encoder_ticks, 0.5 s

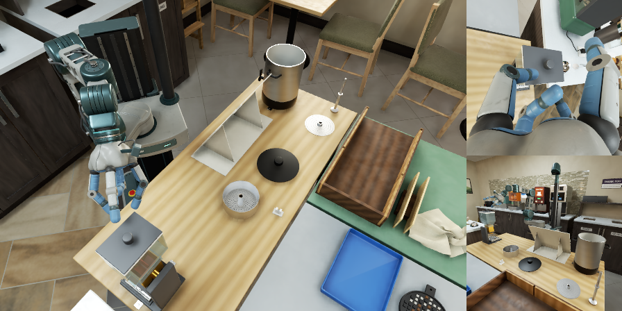R joints 38 -60 -17 109 28 45 90, 602 -64 1183, 69 -8 -72, -10 -100 2, 38, tips 0 -28 158, 100 0 154, 0 28 158, 22 0 112. Torso joints 571. Base. Camera 1052 59 1862, -58 22 -78, 34 94 1
2475,1365,1853,3286,2369,2557,3069,38,0,-28,158,100,0,154,0,28,158,22,0,112,571,0,0,2048

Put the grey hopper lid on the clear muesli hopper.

2399,1272,1677,3428,2561,2533,3045,38,0,-28,158,101,0,154,0,29,158,22,0,112,571,0,0,2048
